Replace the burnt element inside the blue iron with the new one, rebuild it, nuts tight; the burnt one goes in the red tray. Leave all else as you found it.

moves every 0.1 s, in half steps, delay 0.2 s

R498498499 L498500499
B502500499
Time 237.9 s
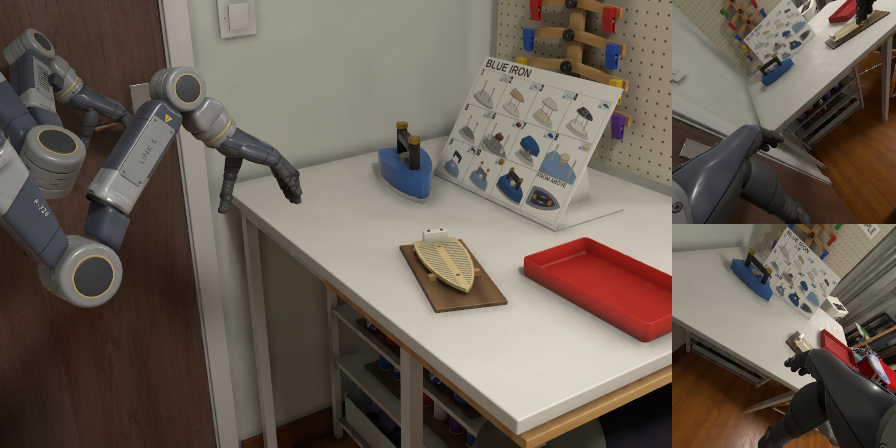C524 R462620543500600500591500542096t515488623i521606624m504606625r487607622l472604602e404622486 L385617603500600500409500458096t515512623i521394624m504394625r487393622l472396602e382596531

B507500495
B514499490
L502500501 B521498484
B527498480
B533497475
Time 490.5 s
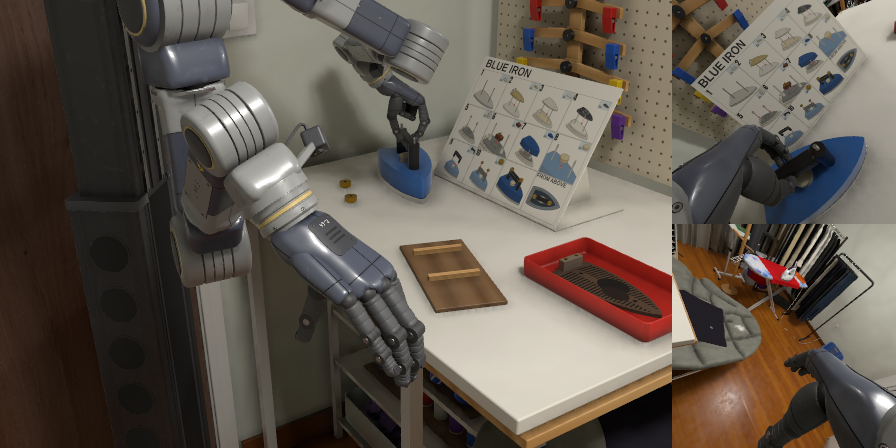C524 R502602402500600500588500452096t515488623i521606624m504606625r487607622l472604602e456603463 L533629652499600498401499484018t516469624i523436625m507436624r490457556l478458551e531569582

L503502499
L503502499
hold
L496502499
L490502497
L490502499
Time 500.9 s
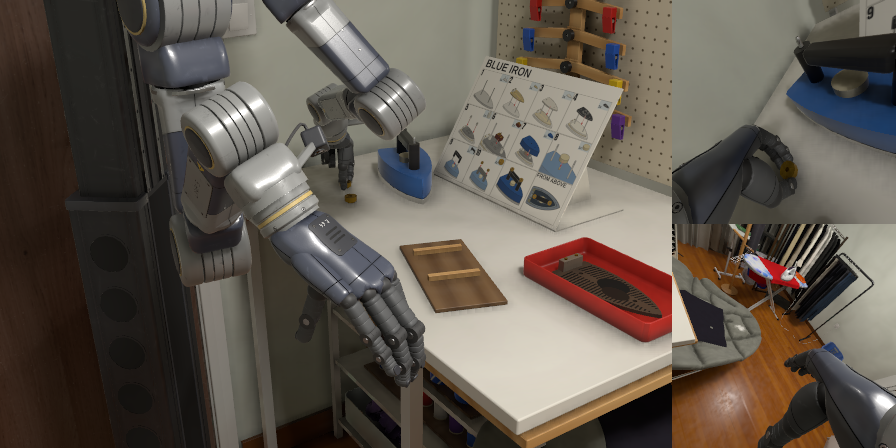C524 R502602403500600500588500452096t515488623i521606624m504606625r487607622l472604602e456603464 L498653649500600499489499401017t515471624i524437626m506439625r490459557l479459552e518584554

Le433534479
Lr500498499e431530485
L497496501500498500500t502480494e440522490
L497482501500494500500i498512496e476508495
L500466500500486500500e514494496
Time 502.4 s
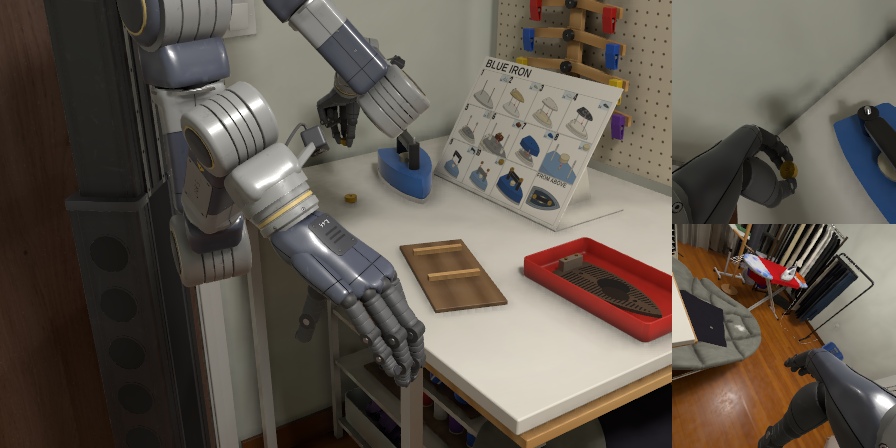C524 R502602403500600500588500452096t515488623i521606624m504606625r487607622l472604602e456603464 L499627650500600500545500411017t515470624i524437625m505439625r490457556l478458551e519582548

L525458514500464500500
L533466516497464501500
L540478521497464501500
L545488524500464500500
L545496524502464501500
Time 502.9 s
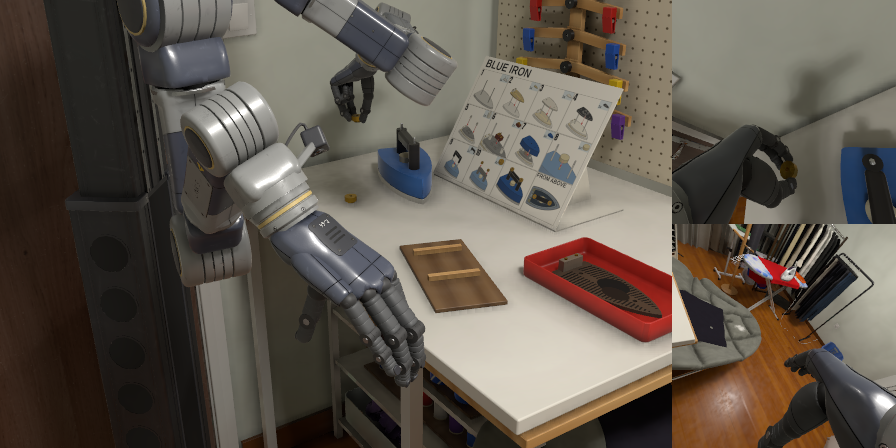C524 R502602403500600500588500452096t515488623i521606624m504606625r487607622l472604602e456603464 L507616653500600499573499432017t515470624i524437625m505439625r490457556l478458551e531571556

L545498522500464500500
L545498522501464498500
L547500523501464498500
L547500523501464498500
L545498522501464498500e508464568
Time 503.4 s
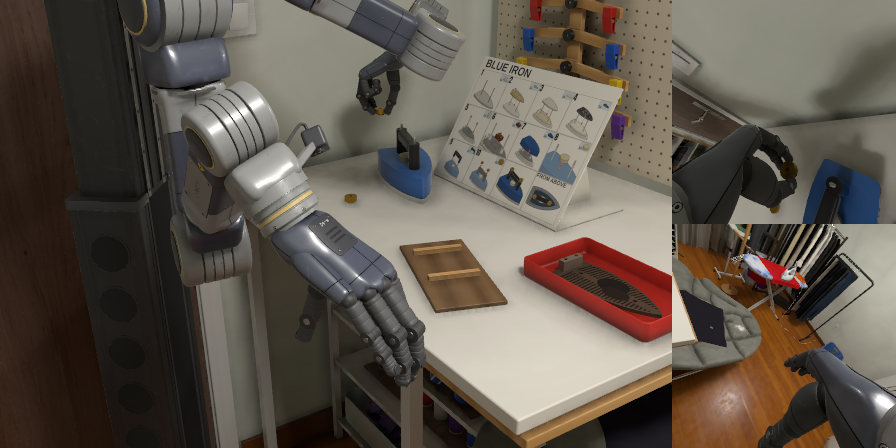C524 R502602403500600500588500452096t515488623i521606624m504606625r487607622l472604602e456603464 L520615660500600500592500461017t515470624i524437625m505439625r490457556l478458551e536564569

L538498520500468500500e504466562
L529498515500476500500
hold
L502498501501498498500
hold
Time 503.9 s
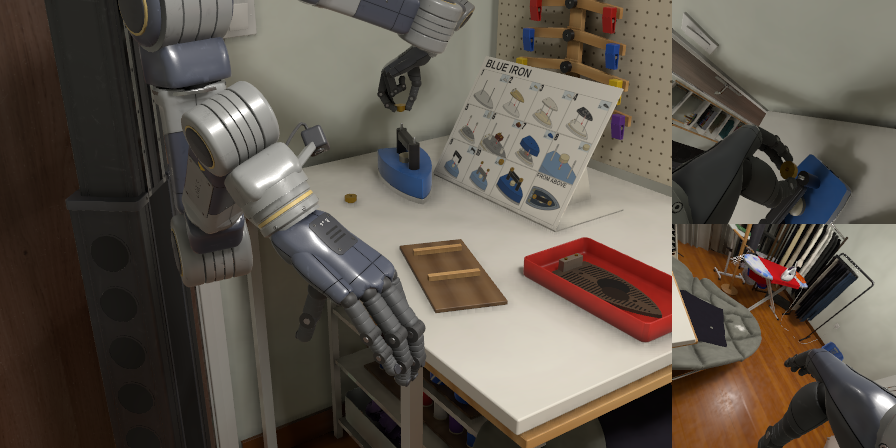C524 R502602403500600500588500452096t515488623i521606624m504606625r487607622l472604602e456603463 L531615666500600500599500488017t515470624i524437625m505439625r490457556l478458551e537556586

hold
L499508497
L499520496
L497526495
L497526495500500500500
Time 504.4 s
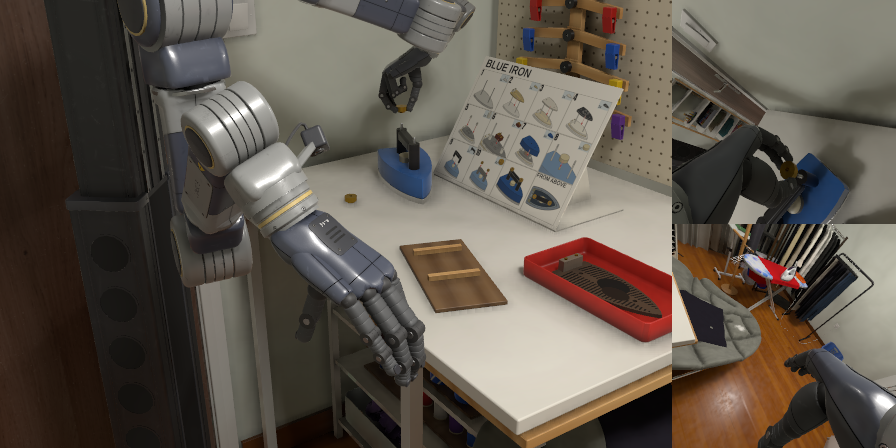C524 R502602403500600500588500452096t515488623i521606624m504606625r487607622l472604602e456603463 L531616665500600500599500488017t515470624i524437625m505439625r490457556l478458551e537556587

L497520497
L498512499
L498508499
L498508499i498513496
hold
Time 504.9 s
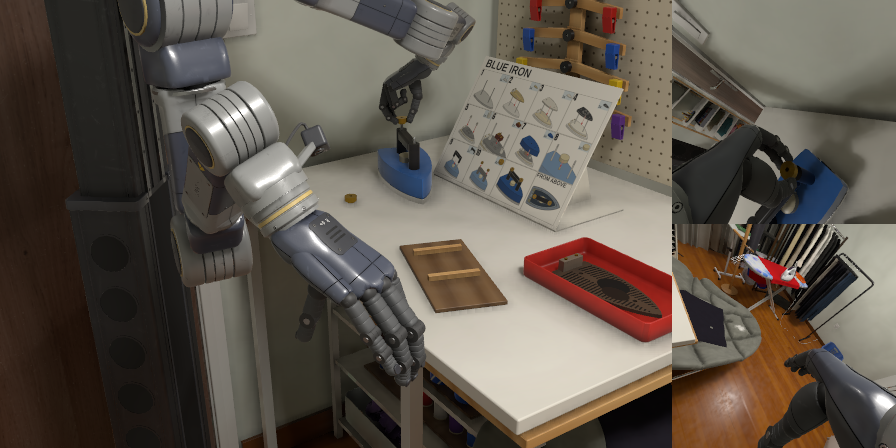C524 R502602403500600500588500452096t515488623i521606624m504606625r487607622l472604602e456603463 L531622665500600500599500488017t515470624i524437625m505439625r490457556l478458551e536559587

hold
hold
hold
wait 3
L498500499500502500500
L498502499500504500500
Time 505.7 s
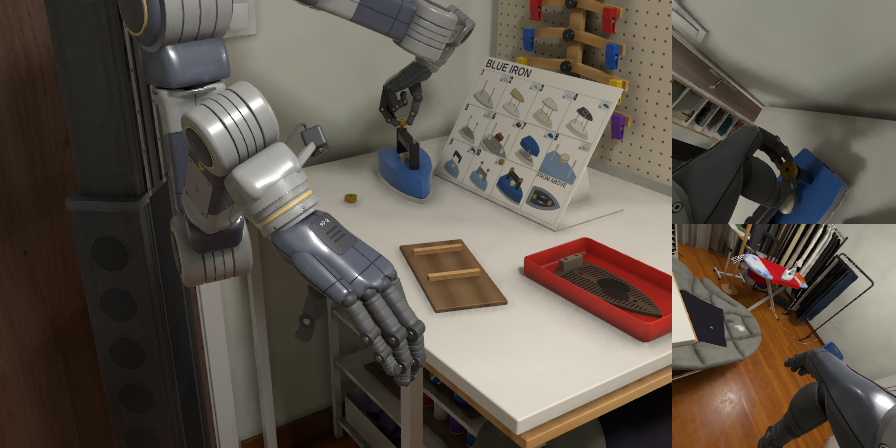C524 R502602403500600500588500452096t515488623i521606624m504606625r487607622l472604602e456603463 L531623665500600500599500488017t515471624i524437626m505439625r490457556l478458551e535560587

L499504497500506500500
L498504499500514500500
L498502499500550500500e504518447
L499500497500588500500
L501498498501602498500
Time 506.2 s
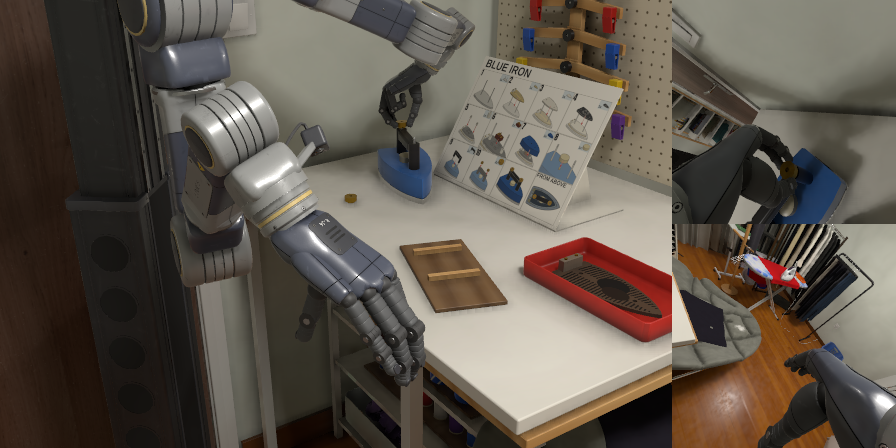C524 R502602403500600500588500452096t515488623i521606624m504606625r487607622l472604602e456603463 L531624665500600499597500477017t514471624i524438625m505439625r490457556l478458551e535561585

L501500498501604498500e486530418
L501500498500598500500i497514495m501508497e475536438
L499500497500592500500e451564462
L501498498500592500500
L501498498503592499500e453552498
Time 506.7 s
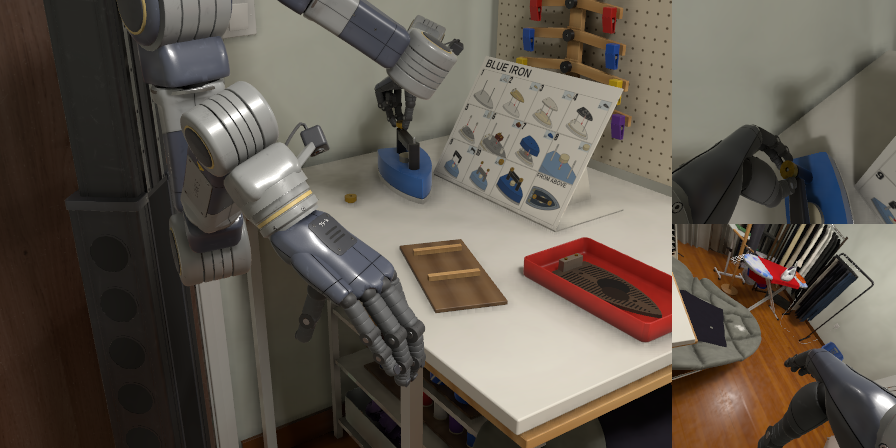C524 R502602403500600500588500452096t515488623i521606624m504606625r487607622l472604602e456603464 L531624665500600499541499409017t515470624i523437626m506439625r490457556l478458551e532570564

L501498498501592498500
L501498498500596500500
L501498496501602498500
L501498496499606497500e469520574
L501498496498608499500
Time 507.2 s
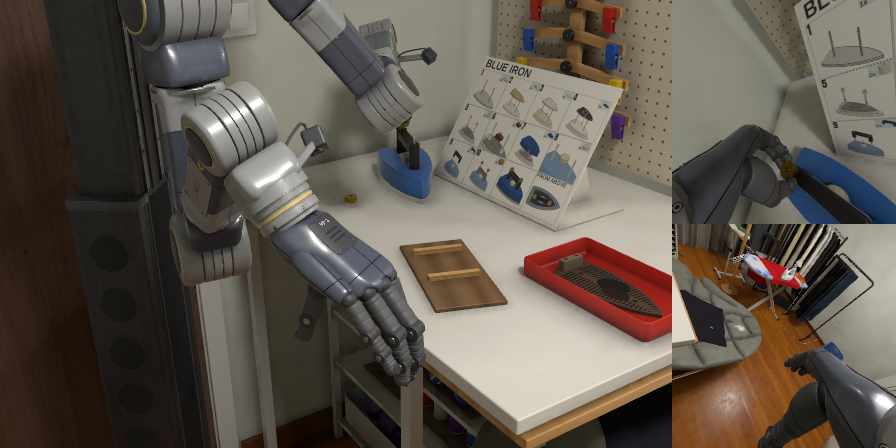C524 R502602403500600500588500452096t515488623i521606624m504606625r487607622l472604602e456603464 L531624665499600500455500411017t515470624i523437626m507439625r490457556l478458551e518585566

L499498496499608497500
L499498496499608497500e490476600
L499496496498608499500
L497496495500608500500
L497496495500606500500
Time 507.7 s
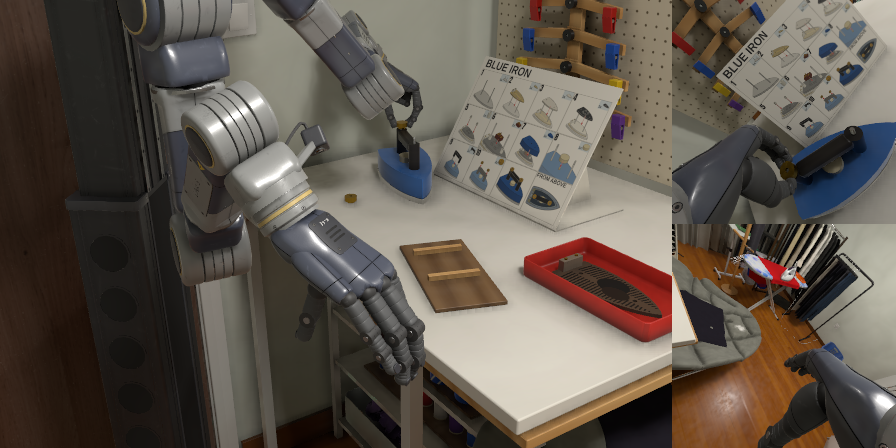C524 R502602403500600500588500452096t515488623i521606624m504606625r487607622l472604602e456603463 L531624665499600501400500493017t514471624i523438625m507439625r490457556l478458551e512586590

L495496494498598499500
L495496496498562499500t504478493i499512496m499507497
hold
hold
hold
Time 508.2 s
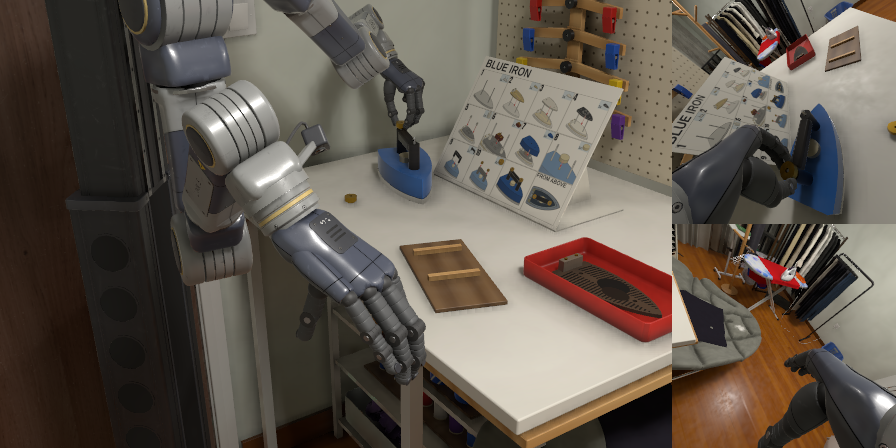C524 R502602403500600500588500452096t515488623i521606624m504606625r487607622l472604602e456603463 L532624665500600500425500566017t515471624i523438625m506439625r490457556l478458551e507576611

hold
Lt502484495i499510497m500505498
L497496497500494500500t501495499i500503499m500502499
L497496497500492500500t500501500i500499500m500499500
L497496497500488500500t500502500i500498500m500498500
L497496497502478501500t500503500i499497500m500497500e512506483
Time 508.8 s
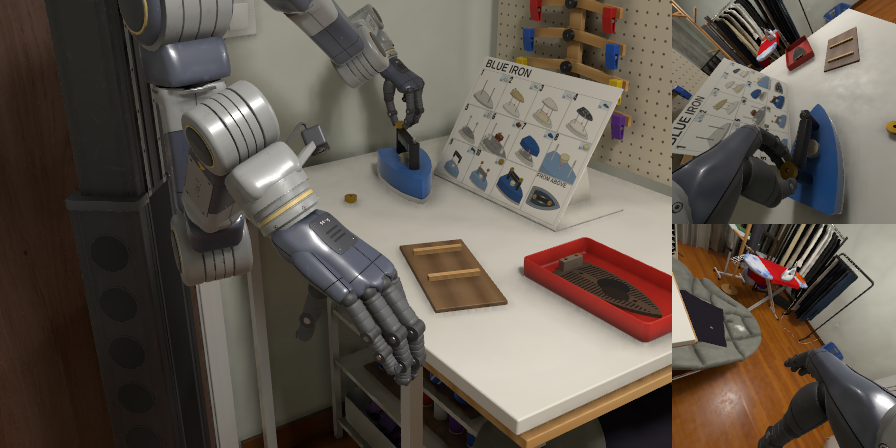C524 R502602403500600500588500452096t515488623i521606624m504606625r487607622l472604602e456603463 L531624665500600500424500565018t515471625i524437626m506439625r490457556l478458551e507576611

L496498499502464501500t501503500i500496500m500496500
L498498499500436500500t501504500i500495500m500493500r500502504l500501504
L501500498500408500500t501502500r500501504l500501503
L499498497500398500500t500500499m500497500r500502507l501502506e523536413
L496498499500398500500t500499500l500500503
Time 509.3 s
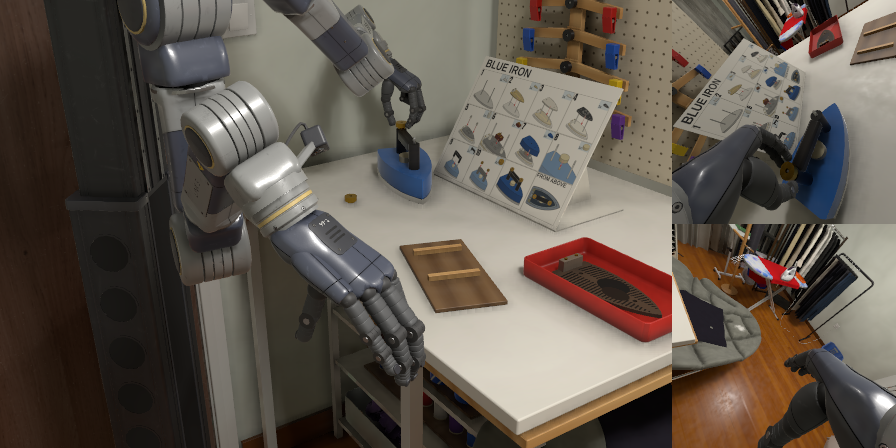C524 R502602403500600500588500452096t515488623i521606624m504606625r487607622l472604602e456603464 L531624665500600500407500538028t515476625i523433626m506434626r490457556l478459551e509580604

L496498499499398502500r500500504l500500503
L498498499499398502500r500500502l500500502e511518405
L498500499500398500500r500500502
L498500499500398500500e520496416
L498498499500398500500r500500502l500500501
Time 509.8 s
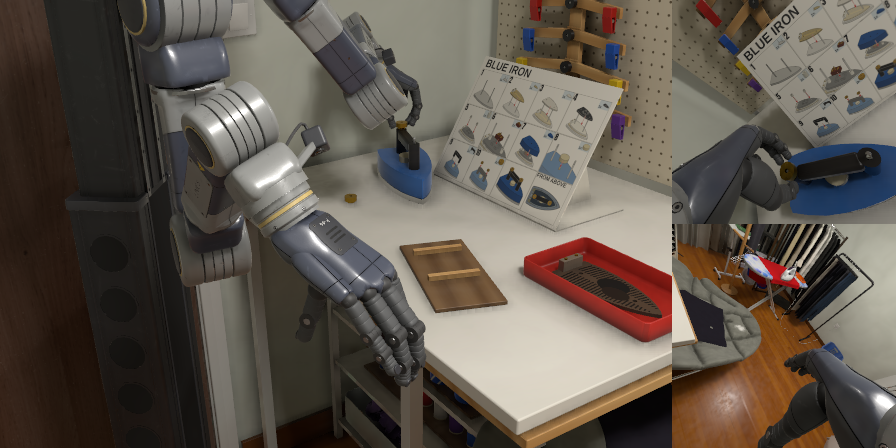C524 R502602403500600500588500452096t515488623i521606624m504606625r487607622l472604602e456603464 L531624665499600500417499444030t515476625i523431626m506431626r490459564l478460557e513588579

L501498498500402500500r500501501
L503500499499406502500
L503500499499408502500l501501501
L503500499499410502500
L502500501499408502500
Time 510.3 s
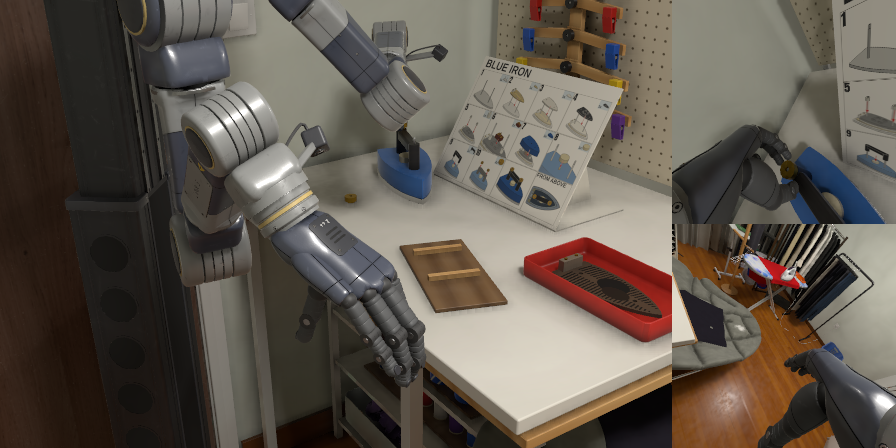C524 R502602403500600500588500452096t515488623i521606624m504606625r487607622l472604602e456603464 L531624665500600499497499400030t515476625i523431626m506431626r490460566l478460559e522582562

L499498502499404502500
L499496502500400500500
L497496503500398500500e526450586
L497498503500396500500
L497496501502416501500
